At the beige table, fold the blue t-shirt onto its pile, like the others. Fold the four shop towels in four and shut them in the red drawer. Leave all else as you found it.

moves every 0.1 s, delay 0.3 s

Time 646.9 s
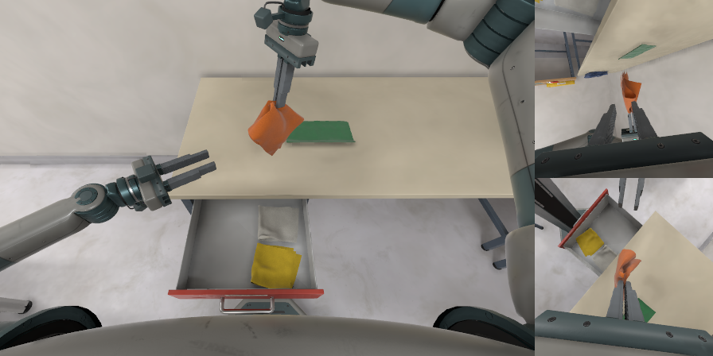C554 R511596375488599493446500584004e592532336 L467613342585507553447500585036e349598247 E500555

R501500499500488500500 L504509511504510497500
R501500499500484500500 L506511515504513495500
R501500499500481500500 L507513517503516494497
R502499499500480500500 L508513518502517493500
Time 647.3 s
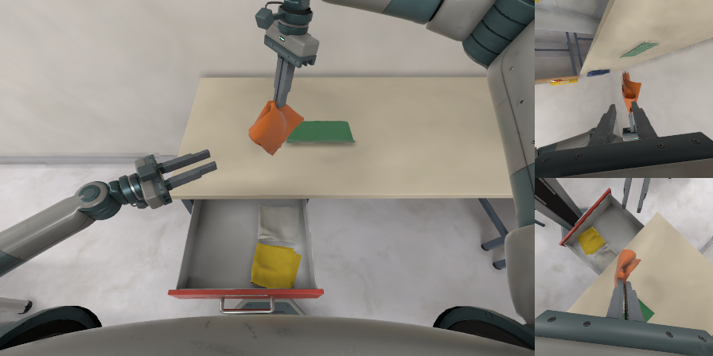C554 R511596375488599492442500582004e592533337 L467615343587505549451500587036e351603247 E500555

R502499498500480499500 L508512518501518493500
R502499498500481499500 L509510517501517493500
R501499498500481500500 L510509516500517493500
R501499498499482500500 L510508515498517493500
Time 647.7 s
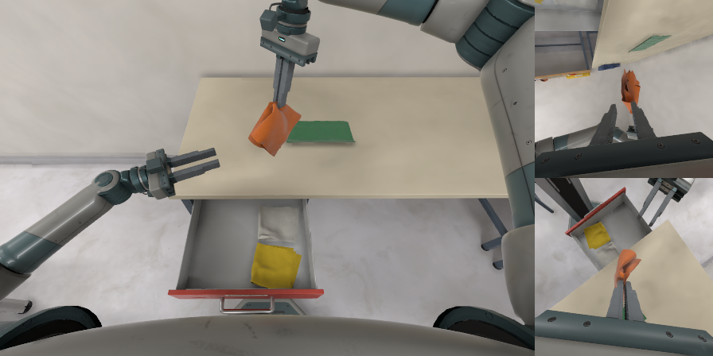C554 R511596375490599490428500569004e591534337 L469619349594497534466499594033e360615251 E500555

R501499499500482500500e491499502 L510507515495516493500
R501499499500482500500 L511507514492516494500e535513542
R501499499500483500500 L511506514490516494500
R501499498500483500500 L512505512487516494500
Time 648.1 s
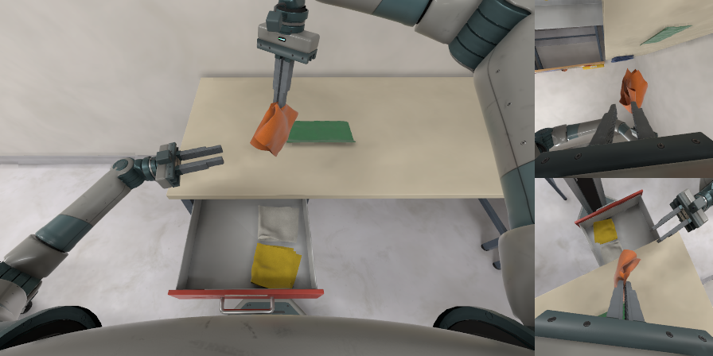C554 R511596375493599488415500553004e589535338 L471622354598490517483502599033e370623263 E500555

R502499498500484500500 L512504512485515494500e535506540
R502499499500486500500 L511503510485514495500e535507534
R501499499500488500500 L510503508486512496500
R501499498500491500500 L508501506488509497500
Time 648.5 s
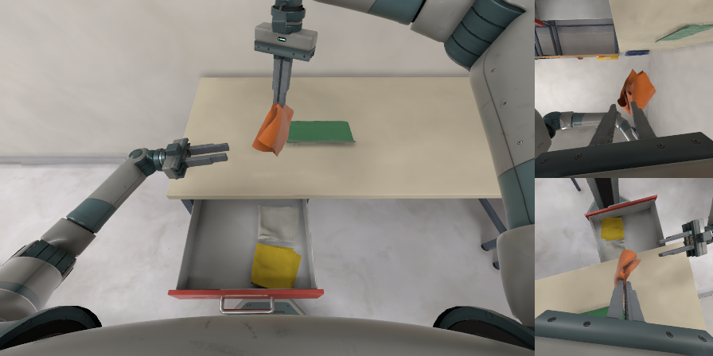C555 R511596375495599487407500537004e587534338 L474624358599484501501513599033e380627275 E500555

R501499498500493500500 L506501504491507498500
L504499502494504499500
hold
L502499499
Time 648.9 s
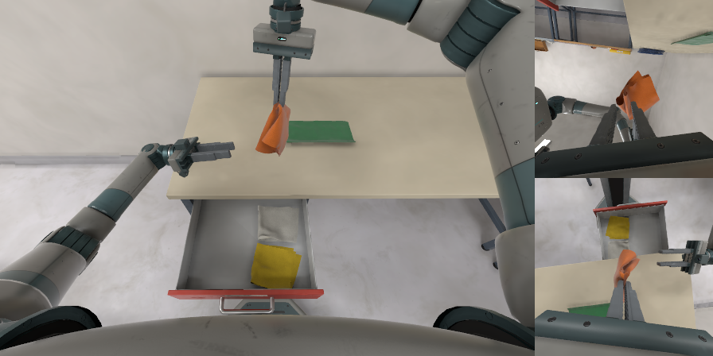C555 R511596374497599486403500525004e585534338 L477625361597478492514527595033e389628284 E500555

hold
hold
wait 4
L505499498
L510499498
